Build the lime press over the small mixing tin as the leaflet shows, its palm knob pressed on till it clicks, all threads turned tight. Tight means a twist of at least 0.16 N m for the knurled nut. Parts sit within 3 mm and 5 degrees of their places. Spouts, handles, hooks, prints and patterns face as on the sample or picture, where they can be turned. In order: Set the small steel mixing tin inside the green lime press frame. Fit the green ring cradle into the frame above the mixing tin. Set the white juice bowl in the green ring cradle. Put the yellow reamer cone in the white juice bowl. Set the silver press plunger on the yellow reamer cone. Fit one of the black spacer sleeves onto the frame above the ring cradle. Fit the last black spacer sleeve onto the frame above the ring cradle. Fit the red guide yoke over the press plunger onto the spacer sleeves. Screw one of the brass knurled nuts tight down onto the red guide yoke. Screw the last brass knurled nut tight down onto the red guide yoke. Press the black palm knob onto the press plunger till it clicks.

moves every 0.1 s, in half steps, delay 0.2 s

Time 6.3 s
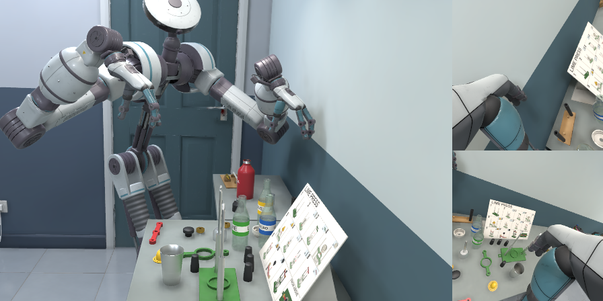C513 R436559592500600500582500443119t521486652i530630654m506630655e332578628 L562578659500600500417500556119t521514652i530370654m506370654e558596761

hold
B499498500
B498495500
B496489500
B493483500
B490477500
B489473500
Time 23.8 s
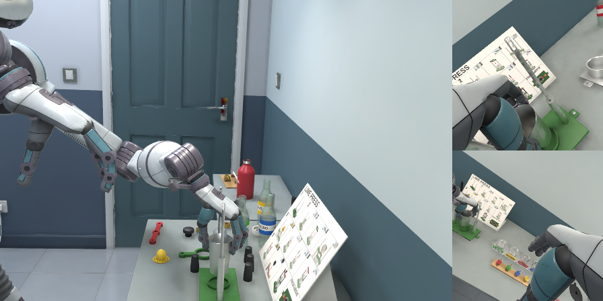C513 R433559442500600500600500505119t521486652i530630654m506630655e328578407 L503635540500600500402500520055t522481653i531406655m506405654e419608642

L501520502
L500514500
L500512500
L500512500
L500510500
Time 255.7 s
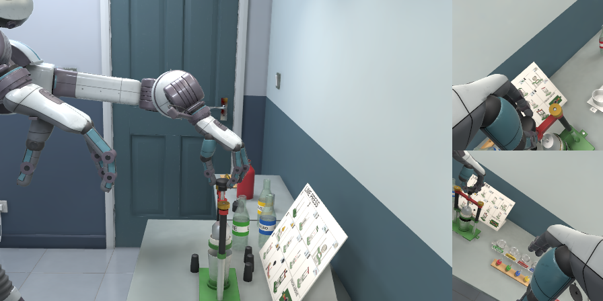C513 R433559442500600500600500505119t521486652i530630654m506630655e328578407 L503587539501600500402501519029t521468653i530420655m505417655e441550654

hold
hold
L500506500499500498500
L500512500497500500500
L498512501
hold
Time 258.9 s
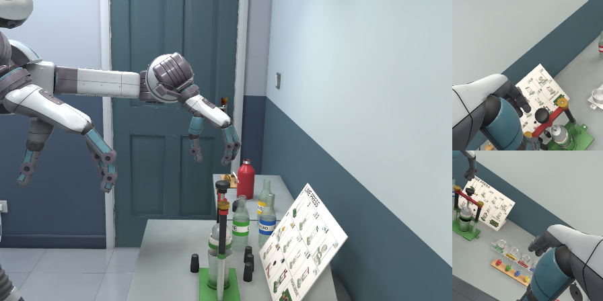C513 R433559442500600500600500505119t521486652i530630654m506630655e328578407 L493574549502600498402503519053t521479653i530406655m506405655e439543664

L456496549
L472498530
L487502512
L495500504
L500500500
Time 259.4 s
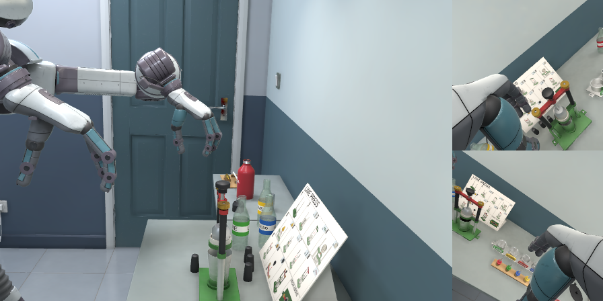C513 R433559442500600500600500505119t521486652i530630654m506630655e328578407 L482573562502600498402502519053t521479653i530406655m506405655e432544680

hold
hold
hold
hold
hold
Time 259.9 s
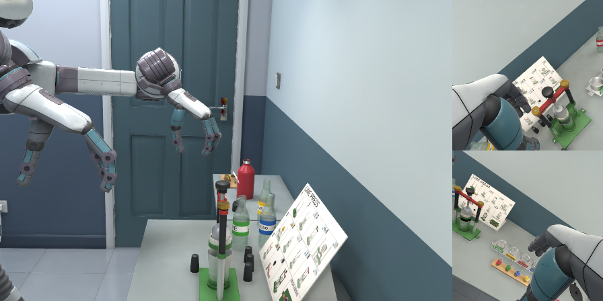C513 R433559442500600500600500505119t521486652i530630654m506630655e328578407 L481573562502600498402502519053t521479653i530406655m506405655e432544680

hold
hold
hold
hold
hold
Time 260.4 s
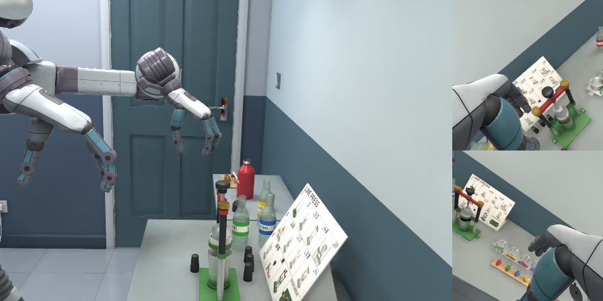C513 R433559442500600500600500505119t521486652i530630654m506630655e328578407 L481573562502600498402502519053t521479653i530406655m506405655e432544680

done
